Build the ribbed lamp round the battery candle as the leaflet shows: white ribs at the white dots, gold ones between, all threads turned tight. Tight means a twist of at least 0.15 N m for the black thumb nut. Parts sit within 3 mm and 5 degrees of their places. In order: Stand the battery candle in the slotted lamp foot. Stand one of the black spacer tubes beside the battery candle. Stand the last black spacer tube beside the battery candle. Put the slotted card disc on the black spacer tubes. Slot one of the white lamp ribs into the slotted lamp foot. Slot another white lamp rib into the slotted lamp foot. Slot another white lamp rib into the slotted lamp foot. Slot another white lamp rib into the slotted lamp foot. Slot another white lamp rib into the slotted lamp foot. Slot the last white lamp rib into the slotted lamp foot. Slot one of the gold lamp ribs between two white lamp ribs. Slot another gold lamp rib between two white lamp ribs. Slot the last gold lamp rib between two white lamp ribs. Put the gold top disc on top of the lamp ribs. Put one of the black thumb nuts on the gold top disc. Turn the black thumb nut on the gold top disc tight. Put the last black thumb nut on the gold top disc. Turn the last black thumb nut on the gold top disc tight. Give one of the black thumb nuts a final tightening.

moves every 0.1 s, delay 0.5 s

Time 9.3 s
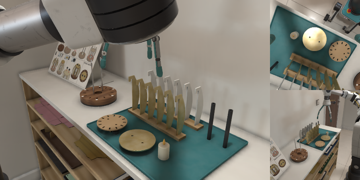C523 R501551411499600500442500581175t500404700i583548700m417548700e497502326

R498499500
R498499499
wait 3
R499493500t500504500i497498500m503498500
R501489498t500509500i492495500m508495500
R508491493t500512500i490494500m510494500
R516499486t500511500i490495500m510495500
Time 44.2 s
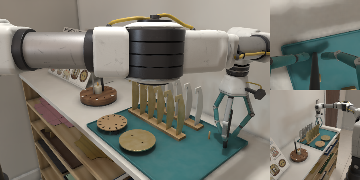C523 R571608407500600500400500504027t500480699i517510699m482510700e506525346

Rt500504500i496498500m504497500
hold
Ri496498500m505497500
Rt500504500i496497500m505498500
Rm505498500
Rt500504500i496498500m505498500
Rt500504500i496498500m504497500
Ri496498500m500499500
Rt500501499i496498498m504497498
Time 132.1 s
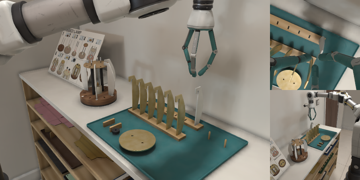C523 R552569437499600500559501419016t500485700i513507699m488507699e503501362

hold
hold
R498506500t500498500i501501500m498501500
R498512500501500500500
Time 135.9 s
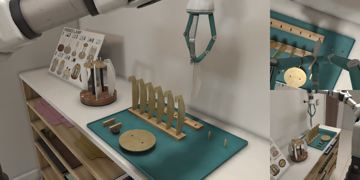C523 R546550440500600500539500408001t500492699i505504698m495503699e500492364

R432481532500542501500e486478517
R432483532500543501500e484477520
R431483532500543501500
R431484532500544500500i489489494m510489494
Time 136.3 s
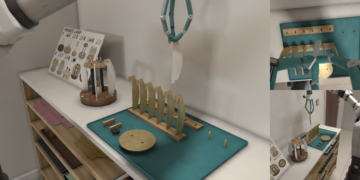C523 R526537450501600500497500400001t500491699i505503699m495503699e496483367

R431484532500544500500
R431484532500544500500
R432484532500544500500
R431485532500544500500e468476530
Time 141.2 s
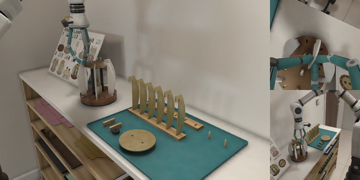C523 R442574496501600498445502584001t500490699i505502699m495502699e460466417

hold
R499501500
R498500500
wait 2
R498500500
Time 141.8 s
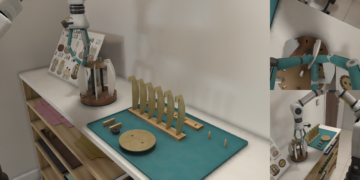C523 R442575496501600498445502584001t500490699i505502699m495502699e460466417

R499501500
hold
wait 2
Rt499510496i495492496m506492496
Rt500503499i498497499m502497499
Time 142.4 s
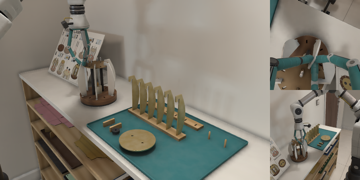C523 R442575496501600498445502584001t500490699i505502699m495502699e460466417

Rt500499500i501500500m499500500
Rt500499500i501501500m499501500
Rt500499500i502501500m498501500
Rt500499500i502501500m498501500
Rt500496500i504502500m496502500
hold
Rt500499500i504502500m496502500
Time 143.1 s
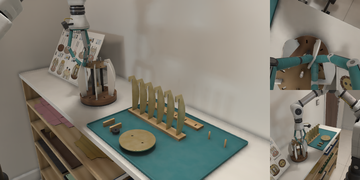C523 R442575496501600498445502584004t500488699i506503699m494503699e460466417

Ri503502501m497502501
R498498500
R498490500m498501500
R499482500500499500500m499501500
R502480499500496500500
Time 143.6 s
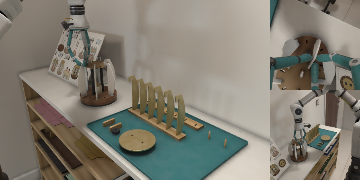C523 R442575496501600498445502584013t500484699i510505699m490505699e460466417

R506484496500491500500
R513489493500482500500
R519492489500472500500
R526493485500461501500
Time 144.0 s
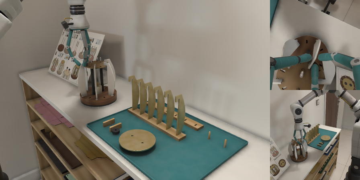C523 R442574496501600498445502584016t500485699i513507700m488507699e460465417

R530493482499452501500
R533495480499445501500
R534495480500441500500e533517475
R533496480500439500500e531518475
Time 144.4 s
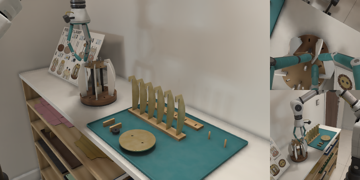C523 R445569495501600498434502575016t500485699i513507700m487507700e463465413

R532496481500438500500e529518476
R532496482500438500500e527520478
R531496482499438500500e525520477
R531496482500438500500e524521477
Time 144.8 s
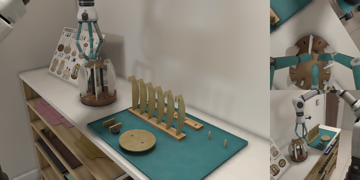C523 R456567489500600499404501528016t500485699i513507700m487507700e475470404

R531496482500438500500e522520477
R532496482500438500500e521521477
R532497481500438500500e519520477
R533499480500438500500e517519477
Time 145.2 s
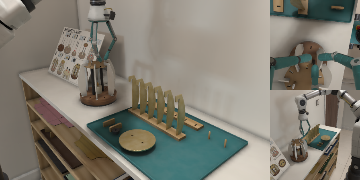C523 R468566482500600499410500457016t500485699i513507700m487507700e485476395

R534501480500438500500
R532504481500443499500
R529508483500449499500
R522513487500459499500
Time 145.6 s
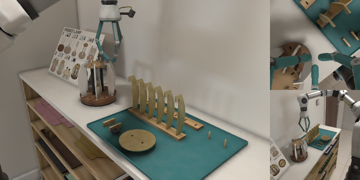C523 R479565476500600500462500408016t500485699i513507700m487507700e492483387

R514515491500468500500
R507516496500480500500
R502515498500489500500
R499511500
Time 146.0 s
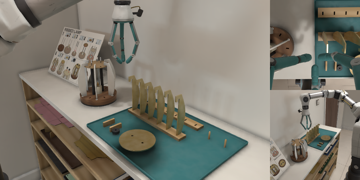C523 R491566469500600500531500405016t500485699i513507700m487507700e497489380

hold
hold
hold
hold
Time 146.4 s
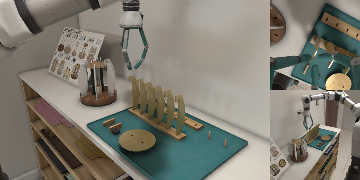C523 R496571466500600500562500421016t500485699i513507700m487507700e499494377

R499506500499499499500t500498500i502501500m499501500
R499513501
R499517501
R499516501m499500500e502506500
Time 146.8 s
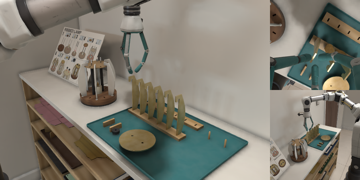C523 R496573466500600500564500423016t500485699i513507700m487507700e500495377

R499510500
hold
hold
hold
hold
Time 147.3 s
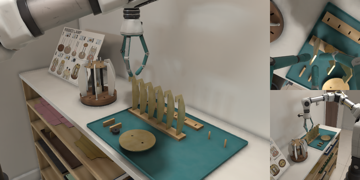C523 R496578466500600499564499424020t500483699i514508700m486508700e500497378

Rt500505500i495497500m505497500
hold
Rt500505500i495497500
Rt500505500i495497500m505497500
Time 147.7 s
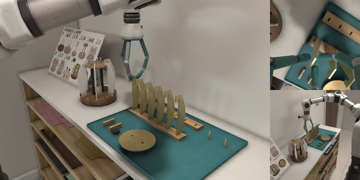C523 R497580466500600499564499424020t500483699i514508700m486508700e500497378

Rt500505500i495497500m505498500
Rt500501500i495497500m505497500
Rt500499499i500500499m505496499
Rt500506498i493496497m506496497
Rt500513496i489493495m509494495
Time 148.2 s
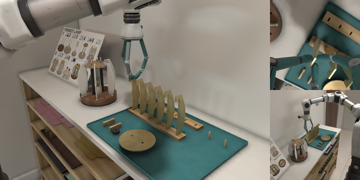C523 R497580466500600499564499424008t500489700i509505700m491505700e500497378

Rt500515495i483490492m515491492
R498494500
R498486500m515490493
R498476500m514490493
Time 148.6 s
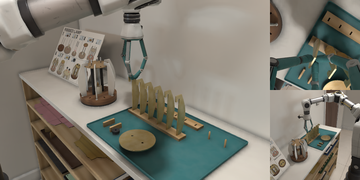C523 R497580466500600499564499424003t500489700i506504700m495503700e500497378

R498470500
R497462502500499500500
R496451505500498500500
R492442513500496500500e488477512
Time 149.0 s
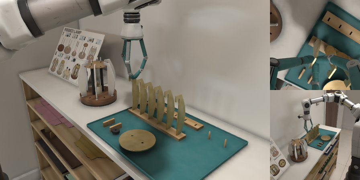C523 R497578466500600499564499424000t500492699i504504699m496504699e500496378

R486438523500495500500e483474523
R479441536500493500500
R473449547500493500500
R469458555500492500500
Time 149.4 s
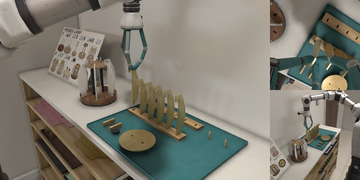C523 R496566467500600500565500424000t500492699i504504699m496504699e498492378

R467463559500492500500
R466467561500492499500
R465469561501492499500m513491494
R465472560501492500500
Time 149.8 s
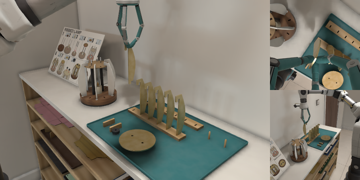C523 R491547477500600500570500429000t500492699i504504699m496504699e492483389

R467477558501492500500
R471488552501493500500
R475502543501494499500
R481520532501495499500
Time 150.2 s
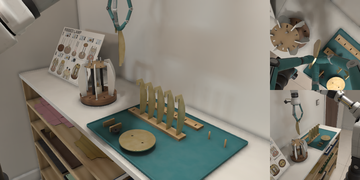C523 R480535498500600499577500436000t500492699i504504699m496504699e479481411

R487538522501495499500
R493554513501494500500
R497565506501493500500
R498569502501493500500e525523492
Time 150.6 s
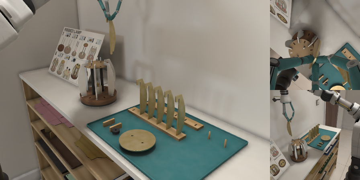C523 R470530516499600500582501443000t500492699i504504699m496504699e461484431

R498568500501494500500
R498559498501496500500
R497545497501497500500
R498529497
